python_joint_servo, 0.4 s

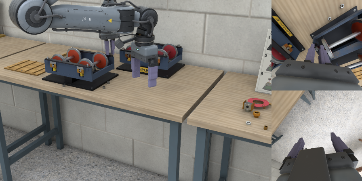R joints -50 1 -1 137 2 -87 -1, 160 -247 210, 0 0 -100, 0 -100 0, 94. L joints 69 57 -123 102 -41 -20 -152, 326 341 130, 0 -1 -100, -98 19 0, 18. Torso joints 697. Base. Camera -439 -1191 638, 47 79 -39, 86 -52 0
right.servo_j([-0.874, 0.010, -0.012, 2.396, 0.040, -1.520, -0.022])
right.gripper.move(0.094)
left.servo_j([1.212, 0.998, -2.150, 1.782, -0.723, -0.343, -2.646])
left.gripper.move(0.018)
torso.move(0.697)
base.move(0.000, 0.000, 0.000)

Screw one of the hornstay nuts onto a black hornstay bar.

left.servo_j([1.087, 1.037, -1.972, 1.776, -0.789, -0.379, -1.810])
